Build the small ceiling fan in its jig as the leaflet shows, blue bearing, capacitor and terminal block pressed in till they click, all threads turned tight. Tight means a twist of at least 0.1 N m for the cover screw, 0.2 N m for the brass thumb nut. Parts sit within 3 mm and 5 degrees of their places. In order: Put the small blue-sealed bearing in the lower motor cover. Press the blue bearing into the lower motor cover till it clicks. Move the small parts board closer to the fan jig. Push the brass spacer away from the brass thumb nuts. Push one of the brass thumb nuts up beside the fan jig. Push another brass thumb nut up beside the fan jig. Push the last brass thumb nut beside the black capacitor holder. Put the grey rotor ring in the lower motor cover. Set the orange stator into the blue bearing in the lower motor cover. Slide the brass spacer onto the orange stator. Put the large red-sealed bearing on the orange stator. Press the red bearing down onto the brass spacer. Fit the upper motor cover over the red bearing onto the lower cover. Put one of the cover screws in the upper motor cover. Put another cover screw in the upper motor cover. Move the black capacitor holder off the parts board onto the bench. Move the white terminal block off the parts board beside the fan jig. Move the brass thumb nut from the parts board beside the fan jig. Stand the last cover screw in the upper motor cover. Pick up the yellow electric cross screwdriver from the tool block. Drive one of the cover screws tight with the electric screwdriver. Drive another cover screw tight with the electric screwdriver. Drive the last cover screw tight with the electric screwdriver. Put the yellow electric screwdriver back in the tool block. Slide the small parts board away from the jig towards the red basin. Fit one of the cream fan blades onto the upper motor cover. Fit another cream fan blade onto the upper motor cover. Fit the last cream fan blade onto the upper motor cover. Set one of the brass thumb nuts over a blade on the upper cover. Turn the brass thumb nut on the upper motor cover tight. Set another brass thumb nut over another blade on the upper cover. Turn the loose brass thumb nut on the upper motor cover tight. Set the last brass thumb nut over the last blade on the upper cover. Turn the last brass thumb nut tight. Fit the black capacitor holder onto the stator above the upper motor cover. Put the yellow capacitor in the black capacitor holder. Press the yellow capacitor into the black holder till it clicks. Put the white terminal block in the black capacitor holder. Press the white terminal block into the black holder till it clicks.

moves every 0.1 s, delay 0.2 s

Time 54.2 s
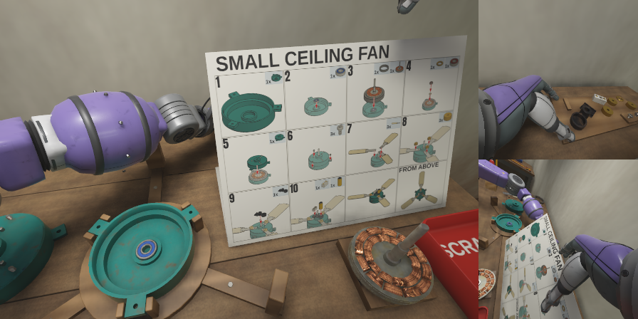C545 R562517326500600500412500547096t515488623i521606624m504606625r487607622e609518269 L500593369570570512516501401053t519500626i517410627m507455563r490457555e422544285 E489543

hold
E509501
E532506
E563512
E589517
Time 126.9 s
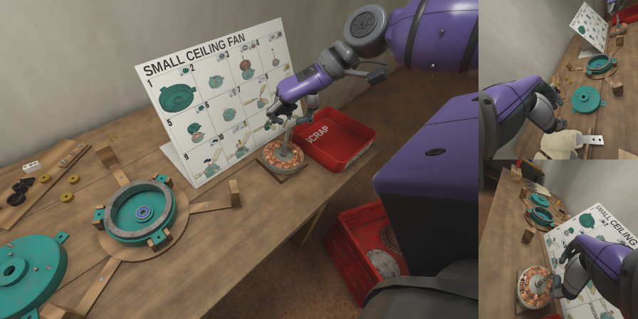C550 R526591350496600500400496497015t517525606i517568608m506543575r490540567e599524301 L374559248500600500490500401029t515475624i523432626m506432625r490460566e392532158 E460549

hold
hold
L500501501
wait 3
R500508500
R500518500500501501500
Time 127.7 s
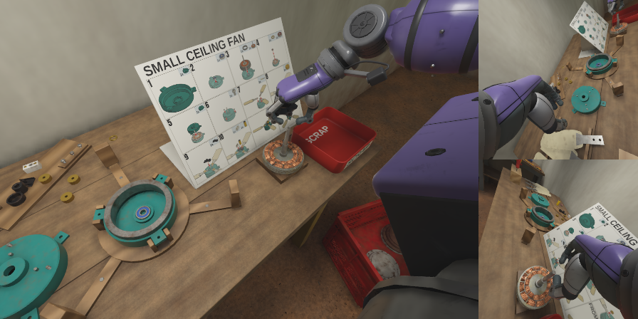C550 R526591350496600500400496497015t517525606i517568608m506543575r490540567e599524301 L374560248500600500490500401029t515475624i523432626m506432625r490460566e392532158 E460549

R500527499
R500531500
R500531500
R500529500
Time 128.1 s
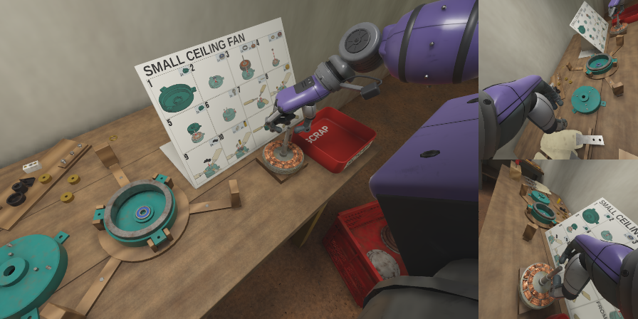C550 R526599350495600500400495498015t517525606i517568608m506543575r490540567e598525302 L374560248500600500490500401029t515475624i523432626m506432625r490460566e392532158 E460549

R500522500
R500514500
R501507500
R500502500
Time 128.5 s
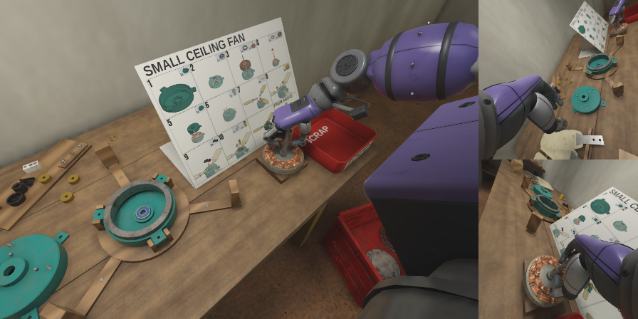C550 R526610350495600500400495498015t517525606i517568608m506543575r490540567e596529305 L374560248500600500490500401029t515475624i523432626m506432625r490460566e392532158 E460549

hold
Rt500503500i500497500
Rt501505500i501495500
hold
Ri500495500
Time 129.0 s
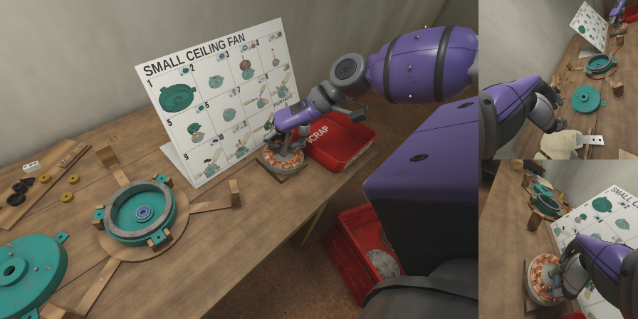C550 R526611350495600500400495498015t517526607i517568608m506543575r490540567e596530306 L374560248500600500490500401029t515475624i523432626m506432625r490460566e392532158 E460549

Rt500502500i500495500
Ri500495500
Rt500502500i501495500
Rt500503500i501495500
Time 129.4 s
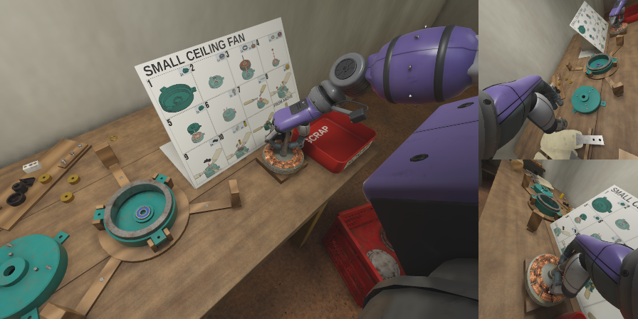C550 R526611350495600500400495498007t518531607i518562608m506543575r490540567e596530306 L374560248500600500490500401029t515475624i523432626m506432625r490460566e392532158 E460549

Rt500504500i500500499
Rt501505497i501495497m500500499r500500499
Rt502516490i503484489m500500497r500500497
Rt504525483i506476482
Rt504527481i506474479m500500497r500500497
Rt504528480i506473479m500500497r500500497
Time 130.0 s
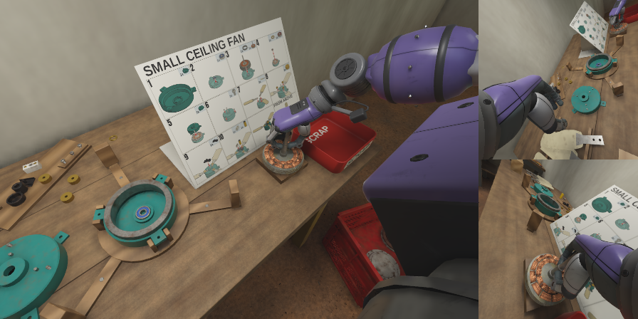C550 R526611350495600500400495498002t518534606i519558608m506543573r490540565e596530306 L374559248500600500490500401029t515475624i523432626m506432625r490460566e392532158 E460549

Ri507473478m500500497r500500497
Rm500500497r500500497
Rm500500497r500500497
hold
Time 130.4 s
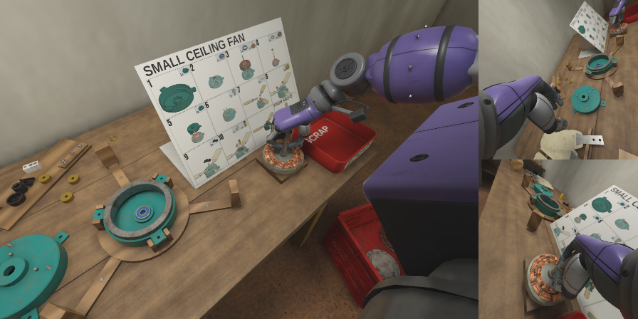C550 R526611350495600500400495498001t518535606i518558608m506543569r490540561e596530306 L374559248500600500490500401029t515475624i523432626m506432625r490460566e392532158 E460549

R499496500m500500497r500501497
R499491500
R499483500
R499473500501500500500t504529477i507471475m500501498r500501499
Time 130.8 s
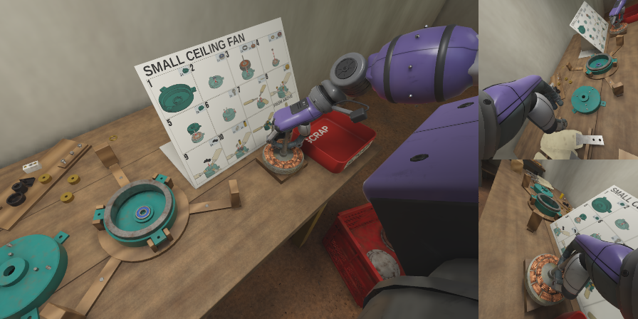C550 R526611350495600500400495498001t518535607i518558608m506544566r490540558e596530305 L374559248500600500490500401029t515475624i523432626m506432625r490460566e392532158 E460549

R493465496
R484459492t505529476i508470474r500502499
R471467486
R462480481
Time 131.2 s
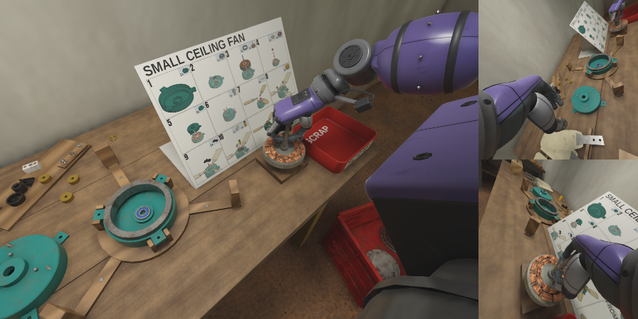C550 R525603349495600500400495498001t517535608i518558609m506544563r490542556e597527303 L374559248500600500490500401029t515475624i523432626m506432625r490460566e392532158 E460549

R455489477499500501500
R455489477
R455489478
R456490478500500501500
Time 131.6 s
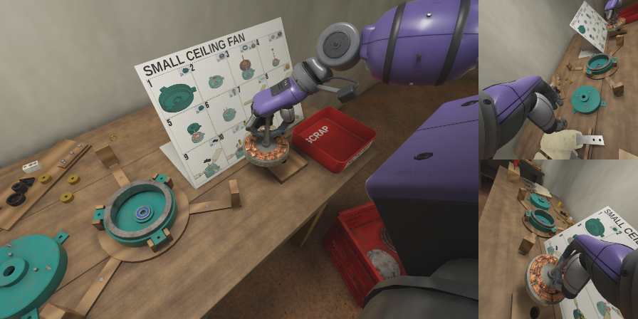C550 R511594343495600500400495497001t518536608i518558610m506545563r490543556e596528306 L374559248500600500490500401029t515475624i523432626m506432625r490460566e392532158 E460549

R455489477
R454489477500500502500e473522520
R454489477e468520521
R455489477
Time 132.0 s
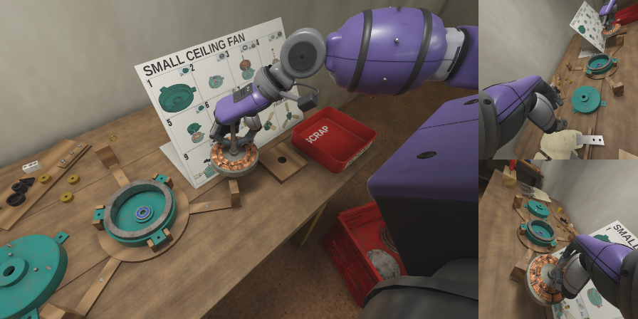C550 R492592334495600500400495497001t518536608i518558610m506545563r490543556e588538313 L374559248500600500490500401029t515475624i523432626m506432625r490460566e392532158 E460549

R456489477 L500499499
R455489476
R455489477500500501500
R456489477
